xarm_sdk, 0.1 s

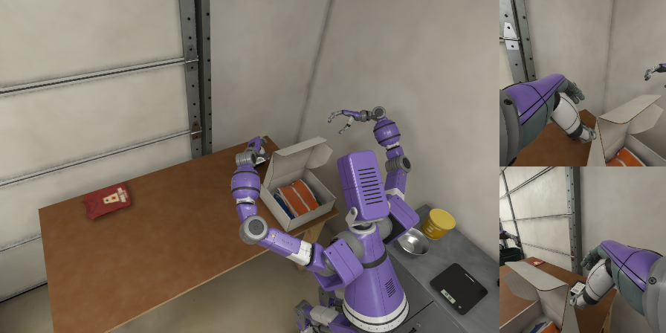R 579 -373 459, 14 69 -71, 91 19 36, 66, tips 15 6 124, 21 87 125, 4 87 125, -12 87 122. L 623 75 459, 1 -70 -71, -86 36 -37, 67, tips 15 -6 124, 21 -87 125, 4 -88 125, -13 -88 121. Base. Camera -146 821 1390, 54 -46 -70, -59 -81 8
right.set_servo_cartesian([578.6, -373.0, 458.8, 153.1, -37.2, 118.6])
right.set_gripper_position(586)
right.move_thumb(14.6, 6.1, 124.4)
right.move_index(20.8, 87.4, 125.2)
right.move_middle(4.2, 87.2, 125.4)
right.move_ring(-12.3, 87.3, 122.0)
left.set_servo_cartesian([622.8, 74.9, 458.7, -152.9, -36.7, -130.0])
left.set_gripper_position(592)
left.move_thumb(15.1, -5.8, 124.3)
left.move_index(21.0, -87.5, 125.1)
left.move_middle(3.9, -87.8, 125.5)
left.move_ring(-12.9, -88.4, 121.4)
base.move(0.0, 0.0, 0.0)

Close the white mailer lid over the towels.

right.set_servo_cartesian([579.9, -372.4, 456.6, 153.1, -37.2, 118.6])
right.set_gripper_position(588)
right.move_thumb(14.6, 5.9, 124.4)
right.move_index(20.8, 86.7, 125.2)
right.move_middle(4.2, 86.5, 125.5)
right.move_ring(-12.3, 86.6, 122.1)
left.set_servo_cartesian([624.0, 74.3, 456.5, -152.9, -36.7, -130.0])
left.move_thumb(15.0, -5.8, 124.3)
left.move_index(21.1, -87.8, 125.1)
left.move_middle(3.8, -88.4, 125.5)
left.move_ring(-13.0, -88.2, 121.4)
base.move(0.2, -0.1, 0.0)
